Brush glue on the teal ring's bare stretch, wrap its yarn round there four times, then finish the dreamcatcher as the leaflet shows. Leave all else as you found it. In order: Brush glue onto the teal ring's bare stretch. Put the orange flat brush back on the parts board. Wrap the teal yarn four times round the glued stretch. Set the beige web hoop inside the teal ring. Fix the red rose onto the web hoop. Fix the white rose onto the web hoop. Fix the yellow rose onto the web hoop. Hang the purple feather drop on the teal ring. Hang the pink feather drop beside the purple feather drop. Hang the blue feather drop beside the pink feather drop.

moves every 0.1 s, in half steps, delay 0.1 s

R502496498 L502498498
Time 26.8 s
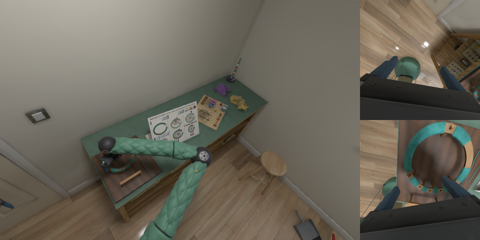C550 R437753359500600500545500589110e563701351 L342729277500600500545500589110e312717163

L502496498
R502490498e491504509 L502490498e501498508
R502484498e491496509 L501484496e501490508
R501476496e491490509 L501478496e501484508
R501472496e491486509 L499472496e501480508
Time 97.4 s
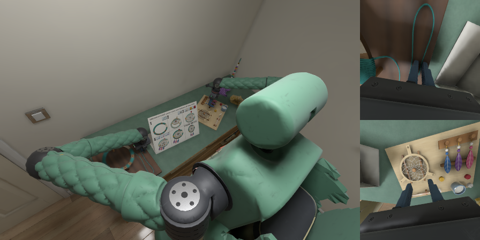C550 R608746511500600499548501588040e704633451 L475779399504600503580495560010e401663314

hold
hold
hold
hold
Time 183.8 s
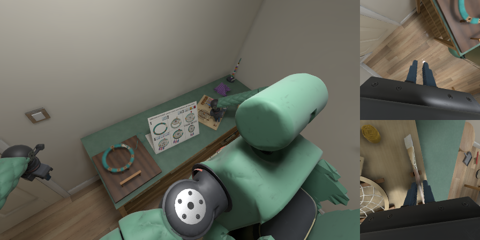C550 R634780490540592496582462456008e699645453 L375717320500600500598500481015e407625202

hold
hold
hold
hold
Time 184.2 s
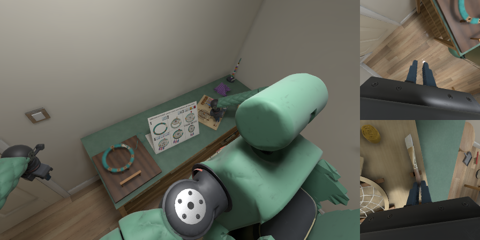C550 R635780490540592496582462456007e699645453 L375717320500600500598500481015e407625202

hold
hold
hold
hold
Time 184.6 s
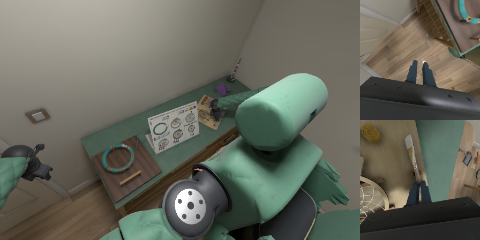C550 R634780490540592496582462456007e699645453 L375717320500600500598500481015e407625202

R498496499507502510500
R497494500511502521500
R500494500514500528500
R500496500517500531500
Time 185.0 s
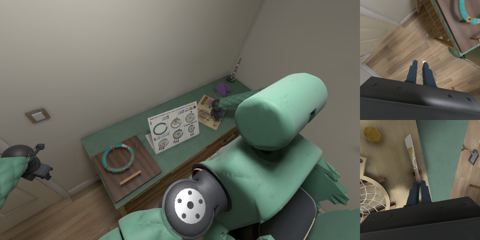C550 R634780490533594499584470454007e702643451 L375717320500600500598500481015e407625202

R500498500518500532500
R500498500518500532500
R500498500518502532500
R500498500517502533500
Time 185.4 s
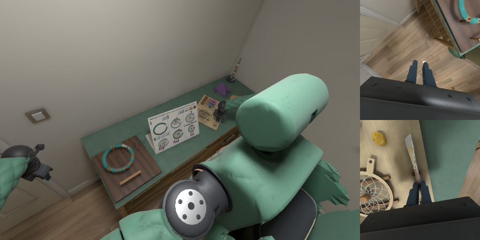C550 R634780490511599512588496452007e711639444 L375716320500600500598500481015e407625202

R499498502517500533500
R499496502518500532500
R500498500518502532500
R500498497517500531500
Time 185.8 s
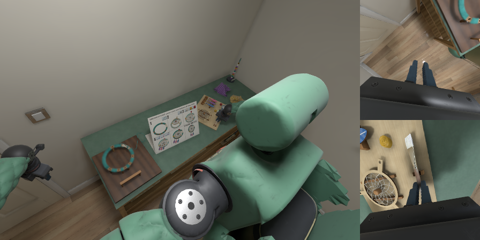C550 R633780491487596525585523453007e718635438 L375717320500600500598500481015e407625202

R500500497515500527500
R500500497511500519500
R500500497505500509500
R500498500502500504500
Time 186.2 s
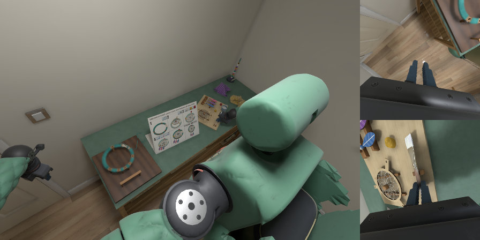C550 R633780490470589534578544456007e720633435 L375717320500600500598500481015e407625203

hold
hold
R502500497
R504502495500500500514
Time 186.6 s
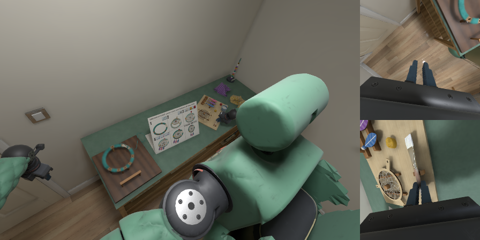C550 R633780491468588535577546456007e721633435 L375717320500600500598500481015e407625203

R504502495500500500508
hold
hold
R501498498
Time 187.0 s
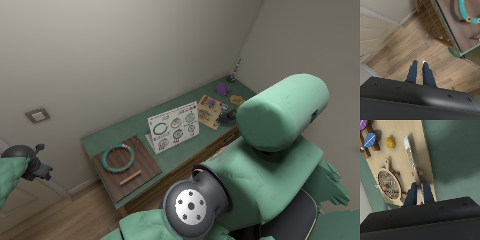C550 R633780490468588535578546456015e721633435 L375717320500600500598500481015e407625203

hold
hold
hold
R504490495
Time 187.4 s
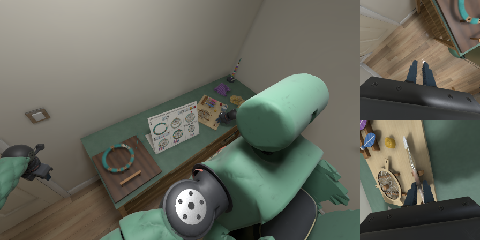C550 R633780490468588535578546456015e721633435 L375717320500600500598500481015e407625203

R506482492
R509478489
R509476489
R510468490
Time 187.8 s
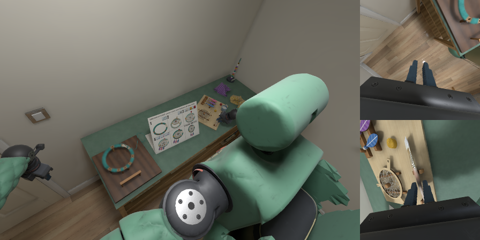C550 R634778489468588535578546456015e722631434 L375717320500600500598500481015e407625203

R509466489
R507478490
hold
hold
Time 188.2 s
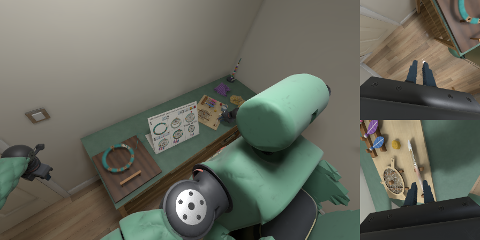C550 R636772487468588535578546456015e725627430 L375717320500600500598500481015e407625203

R500498500
hold
R502490497 L504498501
R506462492 L525506520500498500500
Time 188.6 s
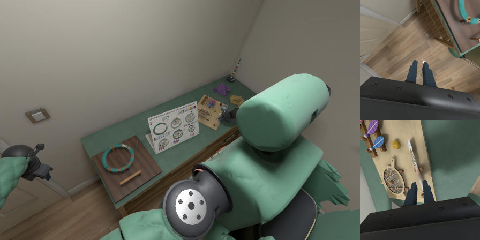C550 R636772488468588535578546456015e725627430 L375717320500600500598500481015e407625203

R507434488501496498524e526472467 L548516542e473492548
R498432496499484494500 L565522557500498500500
R482448507499472492500 L570522564500496500500
R474468510499466489500 L573528566500496500500
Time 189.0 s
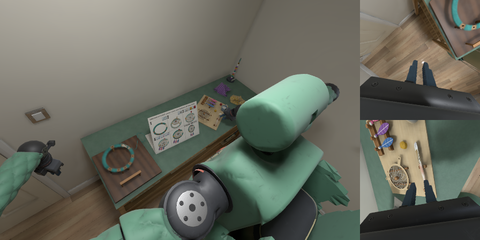C550 R636761486468589534581544461032e730621424 L384720328500600500598500482015e403624210

R472480514500464487500 L575526570500496500500e462498585
R472488514500464487500 L573524569e466498587
R472486514500462487500 L576524569501496498500e468502594
R472486514500462487500 L576526566e471506596
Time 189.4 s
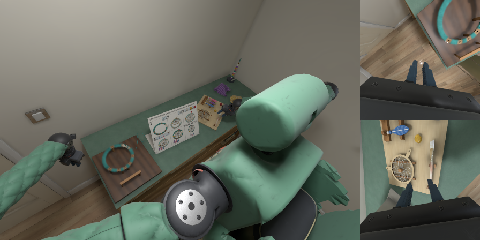C550 R630756490469592525592536483039e728622427 L400726344500600500599500485015e395623227

R473484515500464487500 L576524566502496501500e474510599
R473486512500464487500 L572524563e478510604
R470486512500462487500 L576526566501498498500e481514609
R473488515500464487500 L571526565501496498500e487518606
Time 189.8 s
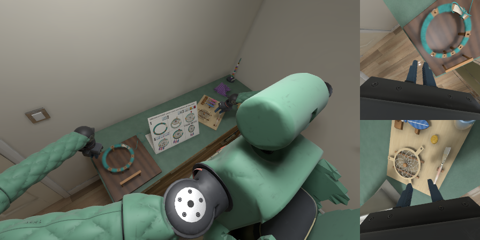C550 R624754493472595516596527510039e725625431 L417732359500600500599500487015e390625247

R471484515501464488500 L573526566e490518608
R472486514501466488500 L571526565500496500500e495518612
R473486515500464487500 L573524566
R473484515500464487500 L573522566501496498500
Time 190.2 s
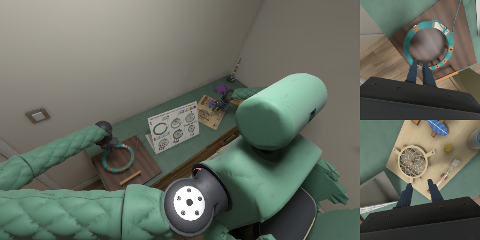C550 R618752497477597509592518536039e721629435 L432739374500600499600500490015e388628269

R473486512500466487500 L572526563e511530610
R473484512501464486500 L573528566502496501500e515528612
R473484515501464486500 L570528564e521534610
R472486516500464487500 L562538558e522538595
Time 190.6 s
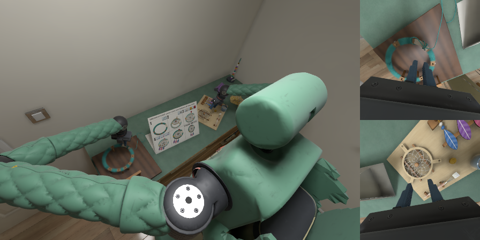C550 R612749501485599503580510559039e715633441 L448745390500600499600500493015e390634292

R472484516500464487500 L550548546501498498500e525540585
R475486513500464487500 L536560532
R475484513501466488500 L524564524
R479486511502472491500 L517562518
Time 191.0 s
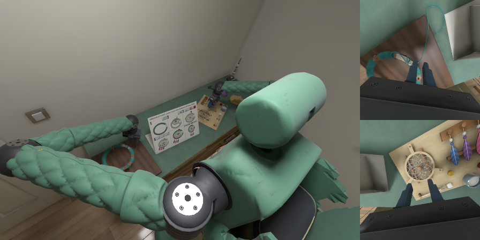C550 R607747505494600500561504579039e709637446 L459755401500600499600500495015e394642308

R484488508500480493500 L513554513
R493492502501490496500 L508536506e515524529
R498496499500496497500 L503518500
L501504498
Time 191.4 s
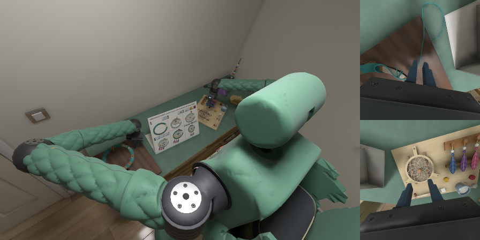C550 R603746507500600500548500588039e705639449 L462768404500600500600500494015e398650315

hold
hold
hold
hold
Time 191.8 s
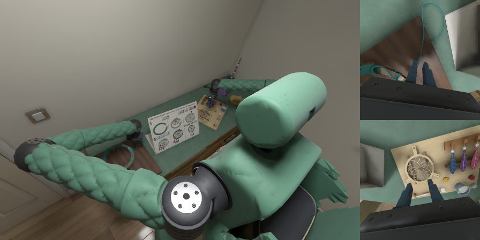C550 R603746507500600500548500588039e705639450 L463768404500600500600500494015e398650315

hold
R498494496 L498498496
hold
L498498496
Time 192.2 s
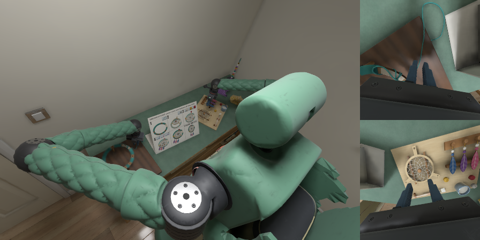C550 R603746507500600500548500588039e705639450 L462768404500600500600500494015e398650315

hold
hold
L501524498
L503548500
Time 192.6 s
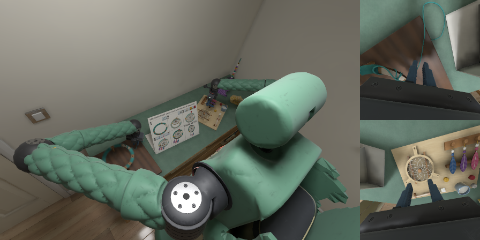C550 R603745507500600500548500588039e705639450 L462768404500600500600500494015e398650315

L504546498
L500528500
R498496496 L501520498
L500514497
